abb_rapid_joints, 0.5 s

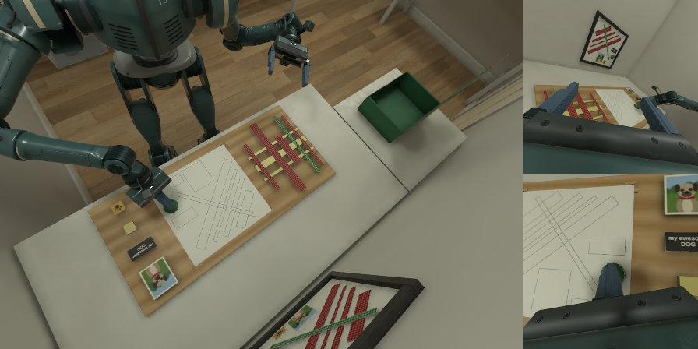R joints 69 44 -87 106 -130 56 42, 527 -115 43, 49 27 -83, 49 -87 1, 0. L joints -26 15 62 139 -76 68 -27, 316 357 241, 89 -45 -7, -42 -87 26, 110. Torso joints 364. Base. Camera 753 -11 802, -27 26 -93, 39 91 15
T_ROB_R: MoveAbsJ [68.9,43.5,-86.6,106.2,-130.4,56.4,42.1], vmax, fine, tool0;
T_ROB_R: g_MoveTo 0.0;
T_ROB_L: MoveAbsJ [-25.7,14.9,61.9,139.1,-76.2,68.0,-27.4], vmax, fine, tool0;
T_ROB_L: g_MoveTo 110.0;
Set_torso [363.9];
Set_base [0.0,0.0,0.0];

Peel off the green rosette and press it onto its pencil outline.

T_ROB_R: MoveAbsJ [67.8,43.2,-86.9,105.3,-131.5,55.4,42.1], vmax, fine, tool0;
T_ROB_R: g_MoveTo 0.4;
T_ROB_L: MoveAbsJ [-25.7,15.0,61.8,139.1,-76.3,67.9,-27.3], vmax, fine, tool0;
Set_base [-0.1,-0.1,0.0];
